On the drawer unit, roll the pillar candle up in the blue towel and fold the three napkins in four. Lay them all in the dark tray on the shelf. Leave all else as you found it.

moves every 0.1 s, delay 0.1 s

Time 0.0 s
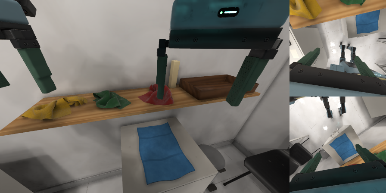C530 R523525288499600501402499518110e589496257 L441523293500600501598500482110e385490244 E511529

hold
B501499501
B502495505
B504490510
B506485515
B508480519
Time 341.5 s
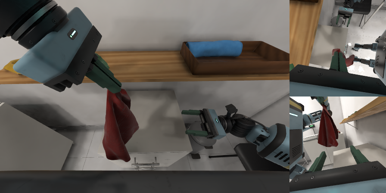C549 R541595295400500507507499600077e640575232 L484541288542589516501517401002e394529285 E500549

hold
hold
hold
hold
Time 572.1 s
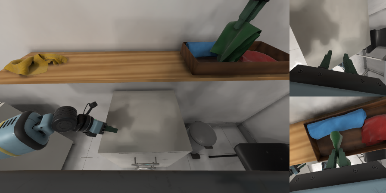C549 R585529353499599515600500502009e607511280 L460626298557581515577453458037e366574246 E500549

R504509501
R505508501
R506509502
R507510501
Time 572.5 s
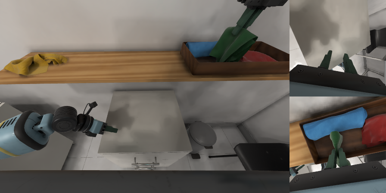C549 R587533354499599515600500502009e608512280 L460626298557581515577453458037e366574246 E500549

R508510501
R508508501
R505505501
hold
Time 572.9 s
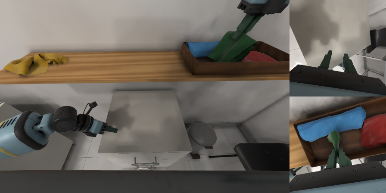C549 R590537354499599515600500502009e611515279 L460626298557581515577453458037e366574246 E500549

hold
hold
hold
hold
R505506500
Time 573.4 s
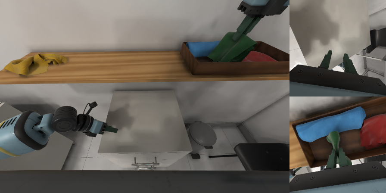C549 R590537354499599515600500502009e611515279 L460626298557581515577453458037e366574246 E500549

R511511500
R514514500
R514514499
R514515500
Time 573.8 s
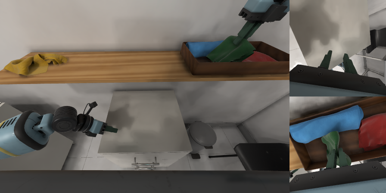C549 R595543354499599515600500502009e614518278 L460626298557581515577453458037e366574246 E500549

R514516500
R515517500
R515517500
R513516500
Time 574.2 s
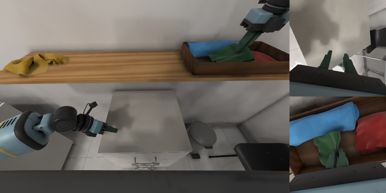C549 R602550354499599515600500502009e618522276 L460626298557581515577453458037e366574246 E500549

R512515501
R511513501
R510513501
R507511500
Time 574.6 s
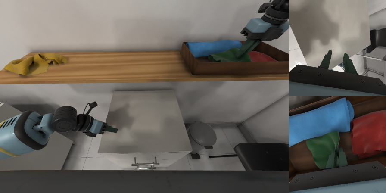C549 R606555355500599515600500502009e620524275 L460626298557581515577453458037e366574246 E500549

R504508500
R503506500
R503505500499500500507
R502503500
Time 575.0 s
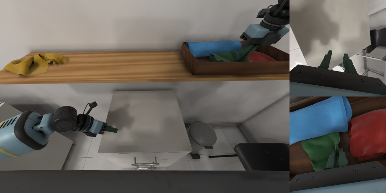C549 R608559355500599514600500502009e622526274 L460626298557581515577453458037e366574246 E500549

R501501500500500500521
R501500500
R501500500500500500519
R501499500
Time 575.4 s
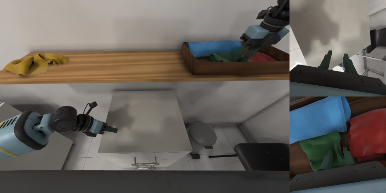C549 R609559355500599514600500502047e622527274 L460626298557581515577453458037e366574246 E500549

hold
hold
hold
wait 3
R501494500
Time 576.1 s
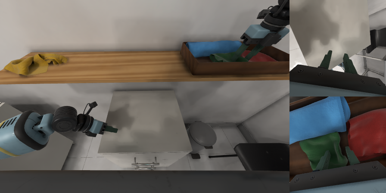C549 R609559355500599514600500502049e622527274 L460626298557581515577453458037e366574246 E500549

R501487500
R500483500
R499483500
R500484500
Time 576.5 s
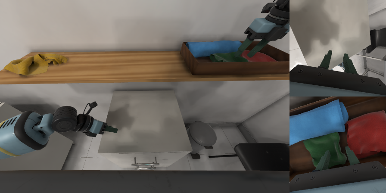C549 R609553355500599514600500502049e620524275 L460626298557581515577453458037e366574246 E500549

R499484500
R497479499
R494475498
R492473497
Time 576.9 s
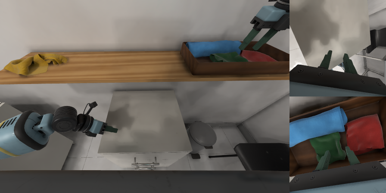C549 R608545354499599514600500502049e618521276 L460626298557581515577453458037e366574246 E500549

R492473498
R492474498
R493476498
R496484498
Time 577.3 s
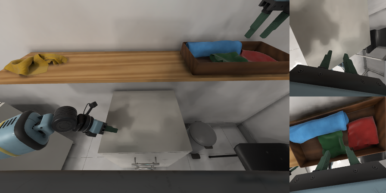C549 R605533353499599514600500502049e612514278 L460626298557581515577453458037e366574246 E500549

hold
hold
hold
hold
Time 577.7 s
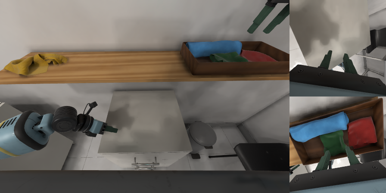C549 R604531353499599514600500502049e611513278 L460626298557581515577453458037e366574246 E500549

hold
R487500494501500500500e506498494 L496483501502500502496
R475500488502500500500 L492465503503501505500
R469499484503500500500 L490457503504502506495
R469500485502500500500 L490458503504502506500
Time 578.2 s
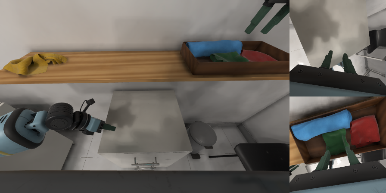C549 R599531350500599515600500502049e614513275 L458618298555582516579457456033e364571246 E500549

R469500485502500500500 L490459503503501506496
R470500486502500500500 L490459504503501505500
R470500485502500500500 L490458504504502505497
R470500485502500500500 L490458503504502506500
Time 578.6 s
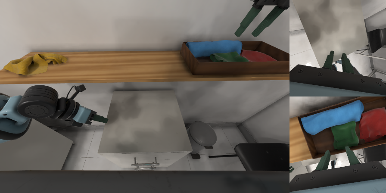C549 R586531344500598519600500501049e617513273 L454600300548586520581466453026e363564248 E500549

R470500485502500500500 L489461504503500506500
R470500485502500501500 L487465505503499505500
R469500485502500501500 L485467506503498505500
R469500485502500500500e495493501 L484467505502498505500e500483504
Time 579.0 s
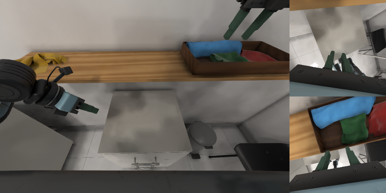C549 R573531337500597523600500501049e617513273 L449583302541588524583475450023e363557251 E500549

R470500486502500500500e494492501 L485466505502499505500
R470500486502500500500 L485466506503499505500
R470500486502500500500 L486467506503498506500
R472500486502500500500 L485466506503498506500
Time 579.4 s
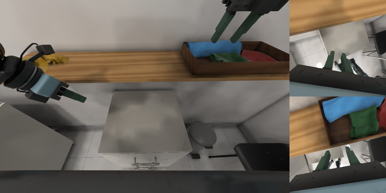C549 R559531331500597526600500501049e614510274 L442568304533590529586484452023e363551253 E500549

R483500491 L485466505503498505500
R494500497 L484468506502498506500
L478476514501499508500
L470484522500499509500
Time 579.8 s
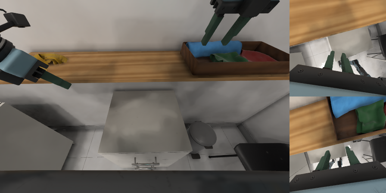C549 R551531327500596528600500501049e612508275 L435554306524591533588493454023e365545257 E500549

L466490525499498510500e501486501
L465490524499498511500e500481499
L465489524500498511500e501480499
L466489524500498511500e502481501
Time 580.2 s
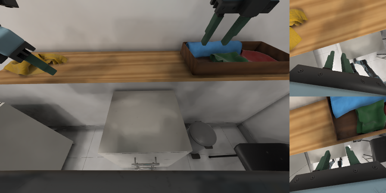C549 R551531327500596528600500501049e612508275 L421548316510594532589505456023e366539258 E500549

Re500500500 L466488525500498511500e504479501
L467491525499498511494e505481502
L468497523497499511500e505485503
L470507522495501511494e506491506
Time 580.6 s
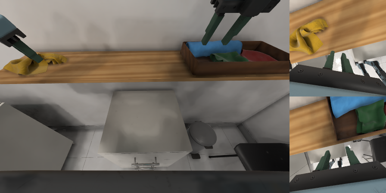C549 R551531327500596528600500501049e612508275 L406543326494595531589519458018e368531259 E500549

L471511522495502511500e507495509
L471511521495502511496e508497511
L471512521494502511500e509498512
L473511519495501510497e509498512
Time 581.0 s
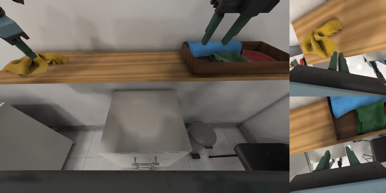C549 R551531327500596528600500501049e612509275 L393546335480595523584529454007e370528262 E500549

L484506512497501507500
hold
hold
L500500500
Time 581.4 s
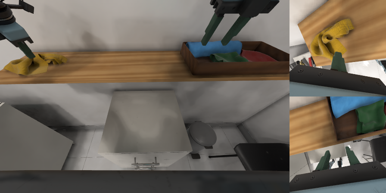C549 R551531327500596528600500501049e612509275 L386549340471594518580534451000e373528266 E500549

R500501499501499501500 L499502501500499500500
R501504493504495504500 L494511501500496500500
R502508485507492506500 L490521500500493500500
R502509481508490507500 L487525499500492500500
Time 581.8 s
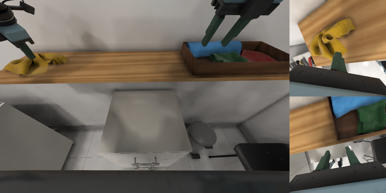C549 R552532326497595530600502504049e614510274 L385551341470594517581534453000e373528265 E500549

R501509481508489508500 L487524500500493499500
R501509481508489508500 L491518501501495499500
R502510481508490508500 L496511500
R502510481508490508500 L498507500
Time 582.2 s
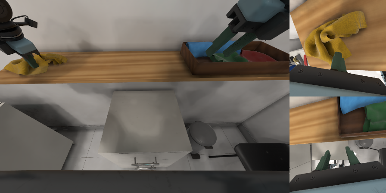C549 R552536318481590540597512521049e626518266 L379561340469594514586534461000e371533264 E500549

R501510481508489508500 L498507500
R499514486508489509500 L498507500
R497518492508490508500 L498506500
R498512496505494505500 L499504501
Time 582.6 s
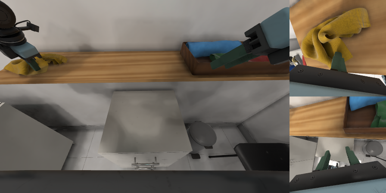C549 R553540310463581546591520537049e636527255 L379564341469594515586534462000e370534263 E500549

R499504499
hold
hold
hold
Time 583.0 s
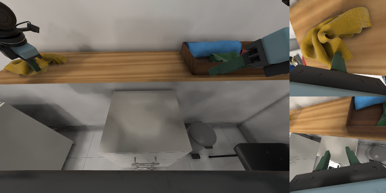C549 R552544309457577548588522543049e639531251 L378565341469594515586534462000e370535263 E500549

hold
R498509497504495504500 L500503498499505500500
R496518494508490507500 L500502495499509500500
R496521493509489509500 L501502493500511500500
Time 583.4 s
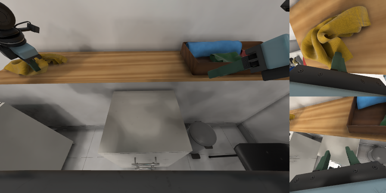C549 R552546308452573548584523548049e640532249 L378565340470594515584534457000e370535263 E500549

R496520492509489509500 L500502494500511500500
R496520492509488508500 L500502494500511500500
R496520492509488508500 L500502494500511500500
R496520492509489509500 L500502494500511500500
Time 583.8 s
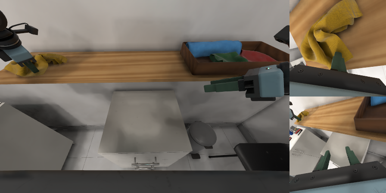C549 R550556305434558547570525567049e646542233 L379565337473594521575534443000e366536257 E500549

R496519492509489509500 L500502493499510500500
R496519491509489509500 L500502493499510500500
R496520492509489509500 L500502494500511500500e494499489
R495520494508489508500 L500502494500511500500
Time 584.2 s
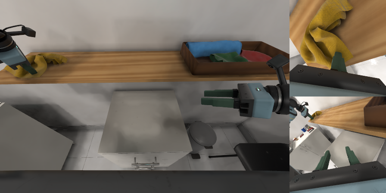C549 R548564301421544543556524579049e647544225 L379565335476594524567534434000e364536254 E500549

R494520496508490507500 L500502494500510500500
R494520497508491507500 L501502494500510500500
R494520498508491507500 L501502494499510500500
R495519498508491506500 L500502494499510500500
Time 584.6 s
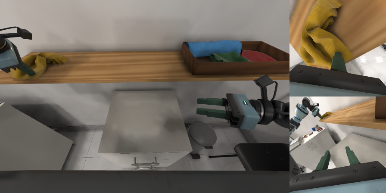C549 R546574299410529534540519589049e647546225 L379564332480594528554535424000e362537249 E500549

R494519497508491506500 L500502495500510500500
R494520496508491507500 L500502494500510500500
R494520497508491508500 L500502494499510500500
R494521497508491508500e496509521 L500502494499510500500
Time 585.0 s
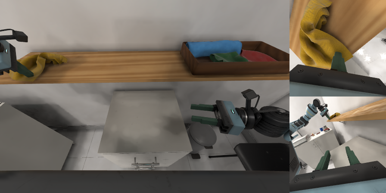C549 R544582298405518525528513595049e646549229 L379564330484594531544535417000e360537246 E500549

R494522497509490508500 L501502494500511500500
R495521497509490507500 L501502493500511500500
R495522496508491507500 L500502493499511500500
R496518496507493506500 L500502495499509500500
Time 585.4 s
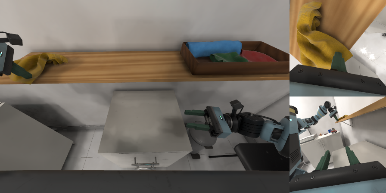C549 R542592296401505512513504599049e644554239 L380565327488594533531535411000e359538242 E500549

hold
R499502500501499501500 L500502499
hold
hold
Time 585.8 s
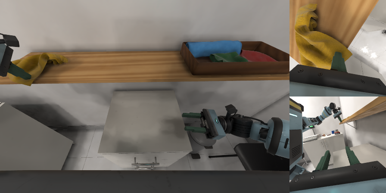C549 R541595296400499508508500600049e642558243 L380565327490594533526534410000e358539241 E500549

hold
L500496499502501500500
L501490497504501501500
L501485497504501501500
L501486497505502501510
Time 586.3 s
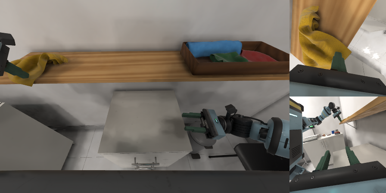C549 R541595296400499508508500600049e642558243 L380562326490592537524538411000e358539239 E500549

L501491494508502502500
L502495490512502502516
L503497488514503502500
L504498487514503503509
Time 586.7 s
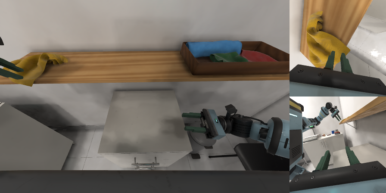C549 R541595296400499508508500600049e642558243 L381558322489585552520553418020e356540229 E500549

L504499487513503503500
L504498488513503503510
L503497488513503502500
L503499488513503502505
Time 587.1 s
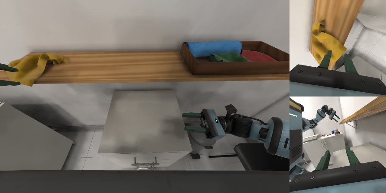C549 R541595296400499508508500600049e642558243 L383557317487572568513569429039e354543215 E500549

L502505492512503502500e500509471
L501512497511502502506e501510476
L501514500511502501500
L501515500511502501505
